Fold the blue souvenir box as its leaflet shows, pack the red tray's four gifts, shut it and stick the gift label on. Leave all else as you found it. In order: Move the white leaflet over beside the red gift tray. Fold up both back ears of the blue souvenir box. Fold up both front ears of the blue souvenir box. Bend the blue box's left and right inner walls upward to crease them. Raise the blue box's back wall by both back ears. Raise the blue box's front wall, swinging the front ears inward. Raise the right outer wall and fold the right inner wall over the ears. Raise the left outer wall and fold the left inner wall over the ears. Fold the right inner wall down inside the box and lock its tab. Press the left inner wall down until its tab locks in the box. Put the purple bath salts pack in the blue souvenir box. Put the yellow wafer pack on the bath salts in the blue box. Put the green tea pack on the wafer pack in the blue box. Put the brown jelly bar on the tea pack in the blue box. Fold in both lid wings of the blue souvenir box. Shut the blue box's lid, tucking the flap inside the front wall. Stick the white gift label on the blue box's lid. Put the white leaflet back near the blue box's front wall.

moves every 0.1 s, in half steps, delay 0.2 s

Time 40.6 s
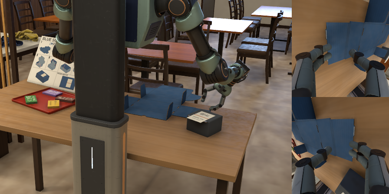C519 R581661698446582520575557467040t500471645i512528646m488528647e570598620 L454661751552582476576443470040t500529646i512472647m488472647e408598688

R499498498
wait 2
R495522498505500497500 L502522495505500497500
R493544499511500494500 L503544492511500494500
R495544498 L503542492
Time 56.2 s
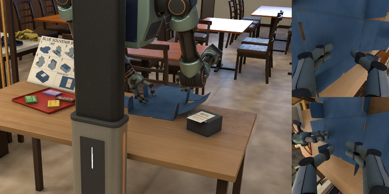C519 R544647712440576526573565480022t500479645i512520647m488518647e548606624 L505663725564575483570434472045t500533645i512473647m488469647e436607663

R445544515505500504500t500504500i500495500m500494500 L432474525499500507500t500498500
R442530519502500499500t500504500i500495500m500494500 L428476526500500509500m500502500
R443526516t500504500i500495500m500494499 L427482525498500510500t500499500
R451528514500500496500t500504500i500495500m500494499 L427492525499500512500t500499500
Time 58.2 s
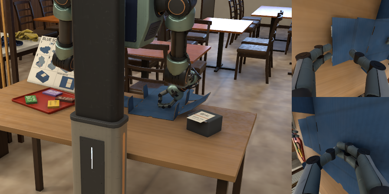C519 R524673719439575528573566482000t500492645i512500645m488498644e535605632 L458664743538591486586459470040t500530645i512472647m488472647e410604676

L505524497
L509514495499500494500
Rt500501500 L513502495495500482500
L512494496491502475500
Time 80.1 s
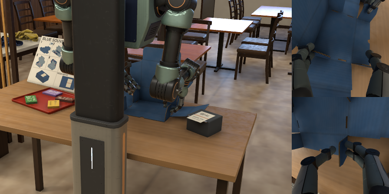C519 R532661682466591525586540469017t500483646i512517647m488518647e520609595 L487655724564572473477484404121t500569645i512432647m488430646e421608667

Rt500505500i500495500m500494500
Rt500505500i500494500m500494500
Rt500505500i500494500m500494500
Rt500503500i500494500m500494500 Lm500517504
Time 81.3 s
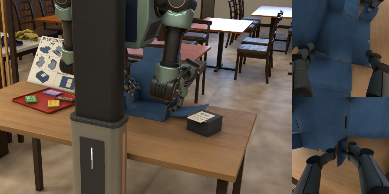C519 R532661682467591524586540468000t500492645i512508646m488508646e520609595 L487655724564572473477484404121t500569645i512432647m488430646e421608667

hold
Lm500520504
hold
Li500485493
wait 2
Lm500520504
R499502503 Li500483494
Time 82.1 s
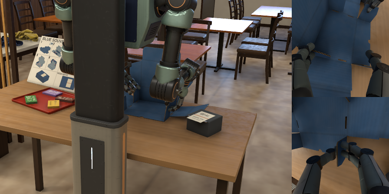C519 R532661682467591524586540468000t500492645i512508646m488508646e520609595 L487656724564572473477484404120t500569645i512433647m488431646e421608667

R501504506493500504500 Lm500521504
R503502510481500508500
R505502513474500511500 Li500482493
R506502515469500514500
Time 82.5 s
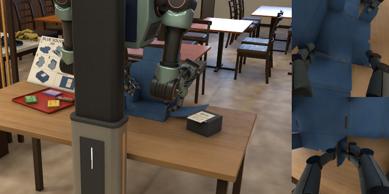C519 R532661682465591521585540467000t500492645i512508646m488507646e522609599 L487656724564572473477484404120t500569645i512433647m488431646e421608667

R507502517467500515500
R508504520468500512500
R509504525468500512500 Lm500522504
R509504527471500513500
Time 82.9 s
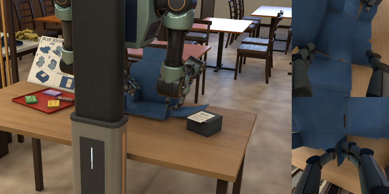C519 R533661685456590498581540457000t500492645i512507645m488507646e530609613 L487656724564572473477484404120t500569645i512433647m488431646e421608667

R511504530478500509500 Li500481493
R513506534487500505500 Li500481492
R512510532
R511514530 Lm500523504
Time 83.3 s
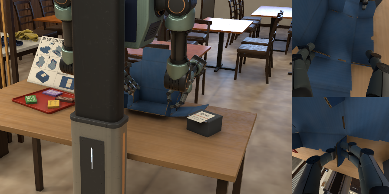C519 R535660689450585485579537451000t500492645i512507645m488508646e536607626 L487656724564572473477484404121t500569645i512432647m488431646e421608667

R509514525i500486494
R506514515 Lm500524504
hold
Li500484493m500525504
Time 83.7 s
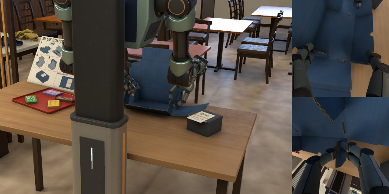C519 R537661694449585483579537451000t500491645i512507646m488507645e539605631 L487656724564572473477484404122t500569645i512431646m488430646e421608667

hold
R500512509504500500500m500487495
R506516520508498498500
R509522527512498496500 Lm500526505
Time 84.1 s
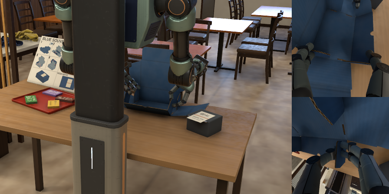C519 R538661694450585483579537451000t500491645i512507646m488507645e539605631 L487656724564572473477484404122t500569645i512431646m488430646e421608667

R508526528517500493500
R508530523520500492500
R506532520519500492500 Lm500526505
R504530516513502495500 L497516495494500501500i500484494
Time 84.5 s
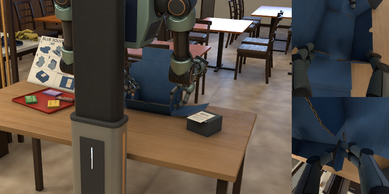C519 R539665699453587490581539456000t500491645i512508646m488506645e539605632 L487656725564572473477484404121t500569645i512431646m488431646e421608667

R503524510508502498500 L498520496502498499500m500527505
R501518506t500521488i500485493m500488496 L498526496511498494500
L498532496518498491500
L496530497517498493500
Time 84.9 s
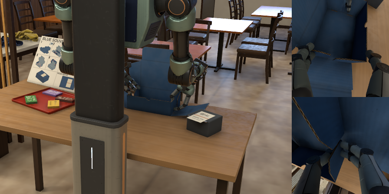C519 R541669702455589496582539458000t500491645i512507646m488506645e539605631 L487657725566572477478490403121t500571645i512432647m488432647e419609664

Lt500497501m500523504
Li500483492
Lt500497501m500522504
Lm500521504
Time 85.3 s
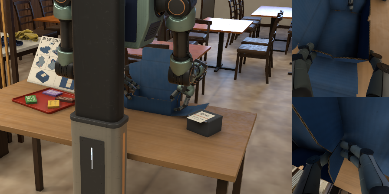C519 R541670702456590496582539458000t500491645i512507646m488506645e539605632 L486659725569571487478504402121t500571645i512432647m488434647e417609659

Rt500511495i500492497m500494499 L501514497t500497501
Rt500499500i500499500m500499500 L503516496491500500500m500520504
Rt500499500i500501500m500501500 L504518495t500496502
R500502500t500498500i500503500m500503500 L504520495
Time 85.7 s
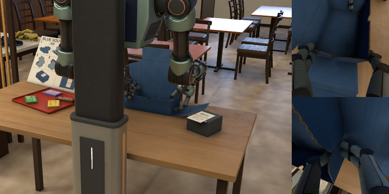C519 R540670702456590497582539458000t500490646i512508646m488506645e539605631 L486659725569571487478504402120t500570645i512432647m488434647e417609659

R502500499t500498499i500505500m500505500 L505520497m500519504
R503496501t500493499i500509500m500510501 Lt500496501
R503490501t500489499i500512500m500514501 Lm500518504
R501486502502500499500t500491500m500510501 L503518496
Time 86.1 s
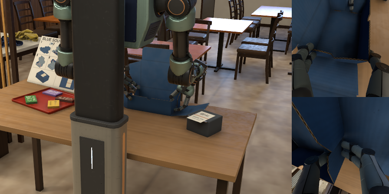C519 R540669702455589497582540459009t500486645i512512646m488511645e539605631 L487659725570571488479505402121t500570646i512431646m488433647e418609659

R501478502506500499500m500506501 Lm500518504
R503466501511500499500 Li500486494
R506456499512500498500
R506452499514500497500 Lt500497500m500518504
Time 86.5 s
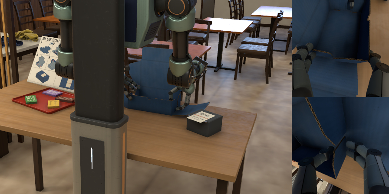C519 R541664702456590501582541460027t500477645i512522646m488521646e538606628 L487659725570571488479505402120t500569646i512430646m488433647e418609658

R516444501515500499500 Li500487494
R533428503513500504500 Lm500517504
R555434498510500506500 Li500488495
R579466490505500506500 Lt500497501
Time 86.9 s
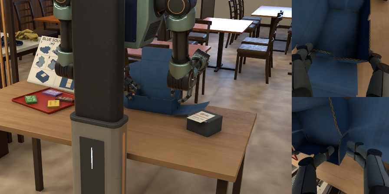C519 R544651702457589512582544465028t500477645i512522646m488522646e540607623 L487659724570571488479505402121t500569645i512430646m488433647e418609658

R593492483501502506500 Li500489496
R600500479501502506500 Li500490496
R598506476500500504500
R593516476 Li500491496
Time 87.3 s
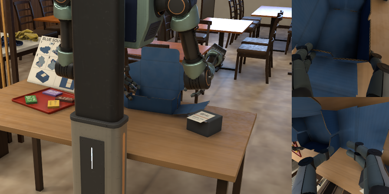C519 R563646698453587514580549466028t500477645i512522646m488522646e559604618 L487659724570571489479505402122t500570645i512429646m488432647e418609658

R588526474 Lt500497502m500517504
R586536471500500500500
R567532476 Li500492497
R532516488
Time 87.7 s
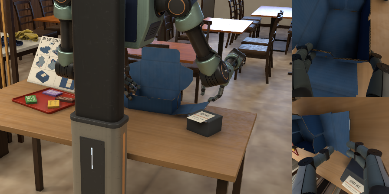C519 R583652692452586514580550466028t500477645i512522646m488522646e572598615 L487659724570571489479505402122t500570646i512430646m488432647e418609658

Lt500496501m500516503
Li500493497
hold
hold
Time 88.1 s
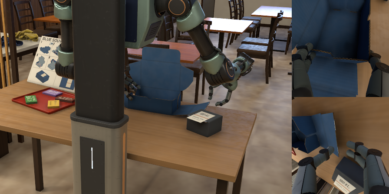C519 R587653690452587514580550466028t500477645i512522646m488522646e574597614 L487659725570571488479505402121t500569646i512430646m488432647e418609658

Li500494498
R499500503 Lm500515504
hold
Li500495498
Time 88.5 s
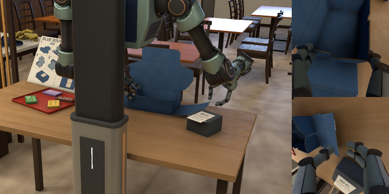C519 R587654690452587514580550466028t500477645i512522646m488522646e574597615 L487659725570571488479505402121t500569646i512430646m488433646e418609658

hold
Lt500497500
R501504502t500495500i500505500m500505500 Li500496498m500514504
R508522503t500491500i500509500m500509500
R518540504499498498500
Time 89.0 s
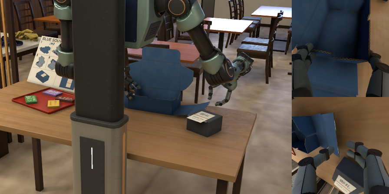C519 R587654690452587514580550466030t500476645i512523646m488523646e574597615 L487659725570571489479505402120t500569645i512430646m488433647e418609658

R521550505t500496500
R519552506498498496500 Li500497499
R502548508496498493500 Lt500497501m500513504
R482540509496498488500
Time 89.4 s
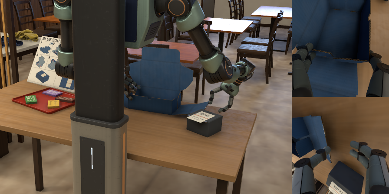C519 R591664691453587513581549467045t500469645i512531647m488530647e574596620 L487659725570571489479505402121t500569645i512430646m488433647e418609658

R462528513 Li500497499
R453508518 Li500498499
R449492522502502508500 Lt500497502m500513504
R442486523504502516500t500496501
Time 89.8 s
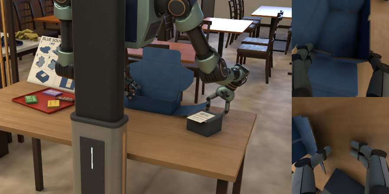C519 R585669693457590511583544467041t500472645i512530646m488530647e568599622 L487660725570571489479505402121t500569645i512430646m488432647e418609658

R441484522505502518500t500493502 Li500499500m500513504
R443480521505502518500
R449472520505502518500t500496501 Li500501501
R453470518501500515500t500498500
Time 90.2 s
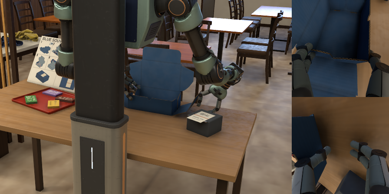C519 R572664698445582516575557468046t500467646i512531646m488530647e565600622 L487660725570571488479505402121t500569646i512430646m488432647e418609658

R456468516499500512500 Lt500497500m500513503
R454466520501500511500 Lt500497501i500503501m500505502
R451472519500500509500t500500499 Lt500492502i500507502m500506502
R449478520 Lt500488503i500511503m500509502
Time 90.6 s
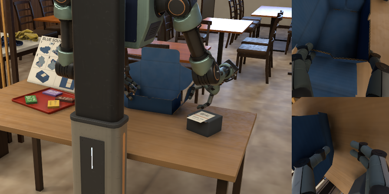C519 R563658702439577517571563468046t500467646i512531646m488530647e562602623 L487660725570571489479505402121t500569646i512430646m488432647e418609659

R448484521505500502500t500499500 Lm500509502
R446488522512500501500t500498501
R443494521516500496500 L501516493t500494501i500509502m500507502
R446498522517500493500 Lt500496501i500508502m500506502
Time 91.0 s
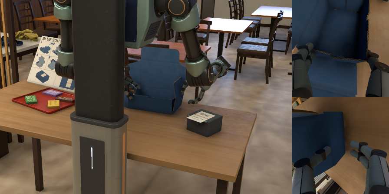C519 R552654706437575520570566471042t500471644i512531646m488530647e555604623 L487660725570571488479504402116t500565647i512431647m488432647e417609659

R463502515511500494500t500492502 Lt500497500i500507501m500505501
Rt500491502 Lt500499500i500505501m500504501
Rt500492502 Lt500500499i500504501m500503501
Lt500501500
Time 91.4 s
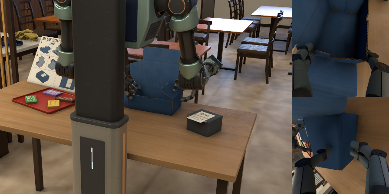C519 R545654709440575526572566476045t500469645i512531646m488530647e549606621 L487660725570571488479504402117t500565647i512430646m488431646e418609659

hold
hold
Rt500499500 Lt500499500m500503501
Li500504501
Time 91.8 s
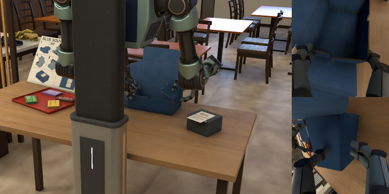C519 R545654709440575526572566476048t500465646i512531646m488530647e549606621 L487660725570571488479504402120t500568646i512430646m488431646e418609659

R496506502501500497500t500501500 Lm500502501
R483518507500502487500 Lt500499500
R475528509500502478500t500501500
R479534504500502478500t500501500
R492536497496502479500t500501500
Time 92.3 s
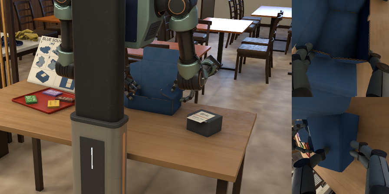C519 R543656710444578527575562476047t500466646i512531646m488530647e543607621 L487660725570571488479504402122t500568646i512429645m488430646e418609659

R500538496492502481500
R504538498492500480500t500502500
R506536499489500479500
R510530497488502477500t500503500
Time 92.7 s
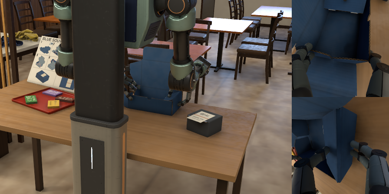C519 R541663710456586525583550473047t500466646i512531646m488531647e537608622 L487660725570571488479504402122t500569645i512429645m488430646e418609659

R512528498490502476500
R512526496492502480500
R508516498494502488500t500503499
Rt500503499
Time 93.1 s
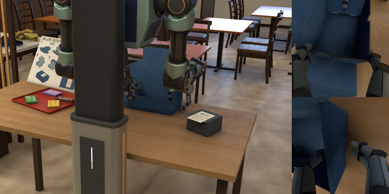C519 R543669709471594518589534469046t500467646i512531646m488531647e532607625 L487660725570571488479505402122t500569645i512429645m488430646e418609659

Rt500504499
hold
Rt500502500i500495500m500496500
Rt500501500
Rt500501500m500495500
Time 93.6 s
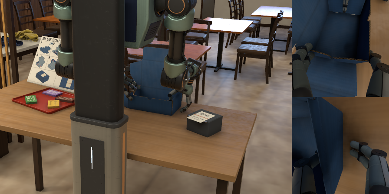C519 R544670709474595517590530468046t500467646i512531646m488530646e531607625 L487660725570571488479504402122t500569645i512429645m488430646e418609659

Rt500501500i500496500m500496500
Rt500501500i500496500m500496500
Ri500496500m500496500
Ri500496500m500496500
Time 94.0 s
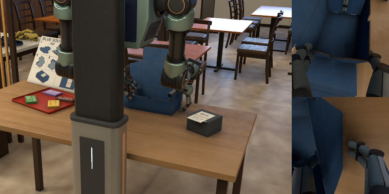C519 R544670709474595517590530468041t500466646i512524646m488524646e531607625 L487660725570571488479504402122t500569645i512429645m488430646e418609659

Rt500501499i500496500m500496500
Ri500496500m500496500
Ri500496500m500496500
Rt500501500i500496500m500496500
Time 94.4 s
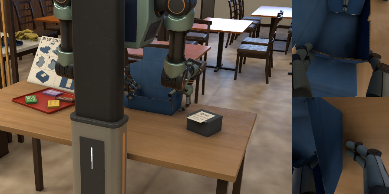C519 R544671709474595517590530468038t500465645i512520646m488519646e531607625 L487660725570571488479504402122t500569645i512429645m488430646e418609659

Rt500500501i500496500m500496500
Ri500496500m500496500
Ri500496500m500496500
Rt500501499i500496500m500496500
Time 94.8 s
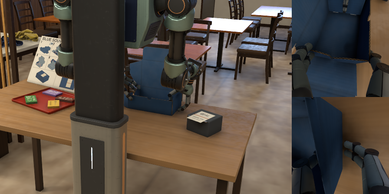C519 R544671709474595517590530468035t500463646i512515646m488515646e531607625 L487660725570571488479504402122t500569645i512429645m488430646e418609659

Rt500501499i500496500m500496500
Ri500496500m500496500
Rt500501500i500495500m500496500
Rt500501500i500495500m500496500
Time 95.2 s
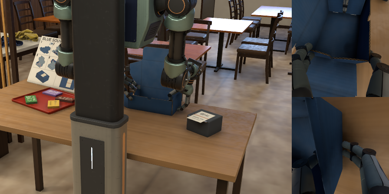C519 R544671709474595517590530468030t500462645i512510646m488510646e531607625 L487660725570571488479505402122t500569645i512429645m488430646e418609659

Ri500495500m500496500
Ri500499500m500499500
Rt500514498i500492496m500492496
Rt500526493i500484491m500485492
Rt500531490i500479488m500480489
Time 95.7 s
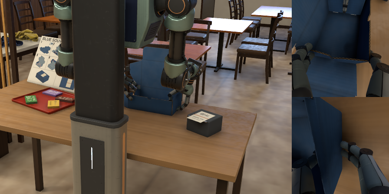C519 R544671709474595517590530468028t500462646i512508647m488507647e532607625 L487660725570571488479504402122t500569645i512429645m488430646e418609659

Ri500480489
Rt500525491i500478489m500479490
hold
hold
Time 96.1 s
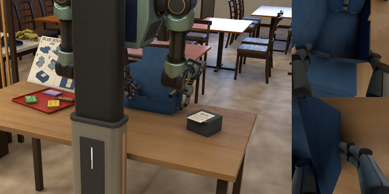C519 R545671708475595516590529468010t500474644i512502644m488502643e532607625 L487660725570571488479504402122t500569645i512429645m488430646e418609659

Rm500483491
hold
hold
hold
hold
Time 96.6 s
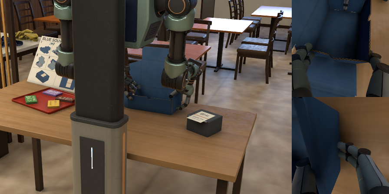C519 R545671708475596516590529468008t500475644i512500644m488500644e532607625 L487660725570571488479504402122t500569645i512429645m488430646e418609659

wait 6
R494502505
R494504505
R494504505i500483491 L500510496
R491504505 L498502496
L495486496
